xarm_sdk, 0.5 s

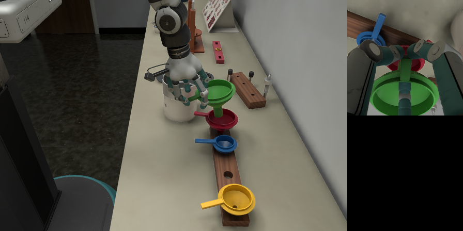R 572 -27 935, 21 2 -98, 51 85 12, 57, tips 0 -16 146, 16 -5 147, 32 45 146, -23 31 148, -53 -17 146. Base. Camera 526 -740 1413, 0 80 -61, 100 0 0
arm.set_servo_cartesian([571.7, -27.3, 935.3, 172.8, 9.8, 147.7])
arm.set_gripper_position(305)
arm.move_thumb(0.0, -15.5, 146.4)
arm.move_index(16.1, -4.7, 146.8)
arm.move_middle(32.1, 44.5, 146.4)
arm.move_ring(-23.2, 31.0, 148.4)
arm.move_little(-52.5, -16.9, 146.3)
base.move(0.0, 0.0, 0.0)

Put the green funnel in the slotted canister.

arm.set_servo_cartesian([534.1, 34.6, 1005.0, 176.6, 3.6, 135.0])
arm.set_gripper_position(226)
arm.move_thumb(0.0, -8.0, 142.8)
arm.move_index(4.2, -1.9, 140.3)
arm.move_middle(32.1, 45.0, 146.1)
arm.move_ring(-12.1, 16.4, 142.3)
arm.move_little(-53.4, -17.2, 146.5)
